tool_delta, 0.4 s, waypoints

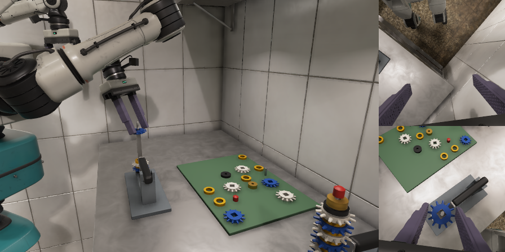R -171 229 750, 38 91 -18, -43 0 -90, 56. L -473 72 937, 0 100 0, -92 0 39, 128. Base. Camera 1272, 0 29 96, 100 1 0

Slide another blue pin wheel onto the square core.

R485500534500500500496 B500500500
